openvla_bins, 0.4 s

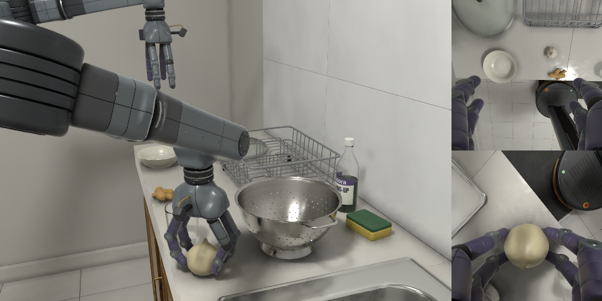R -47 227 916, 4 95 31, -92 -9 39, 56, tips 22 -38 176, 22 37 175, -22 38 176, -22 -37 176. L -204 -222 1351, 4 95 32, 28 29 -91, 151, tips 22 88 176, 22 -88 176, -22 -88 176, -22 88 176. Camera 535, -3 -95 -32

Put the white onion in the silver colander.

128 120 126 128 128 128 66 128 133 127 128 122 126 128 122 126 128 134 126 128 128 128 128 128 128 255 128 128 128 128 128 128 128 128 128 128 128 128
